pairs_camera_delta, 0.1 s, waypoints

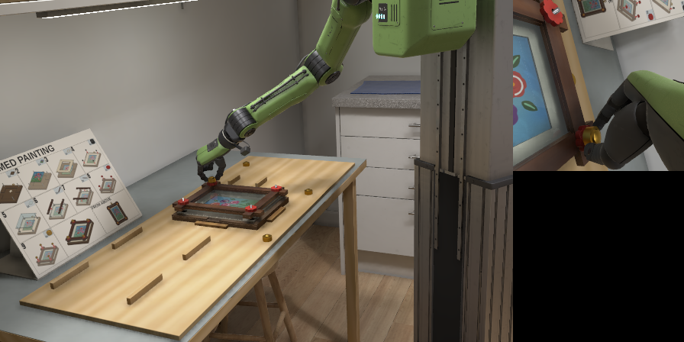R -138 19 1859, 1 70 71, -99 10 -8, 9, tips 15 30 124, 16 63 125, 7 44 67, -10 41 59. Base. Camera 648, -7 -95 -30

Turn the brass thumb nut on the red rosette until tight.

position x=-1 y=-1 z=+0 rotation rx=-4.6 ry=+34.5 rz=+12.5 grip=-9 thumb thumb_x=+2 thumb_y=+15 thumb_z=-5 index index_x=+2 index_y=-15 index_z=-5 middle middle_x=+0 middle_y=+0 middle_z=-4 ring ring_x=+0 ring_y=+1 ring_z=-2 | base forward=+0 left=+0 turn_left=+0.0
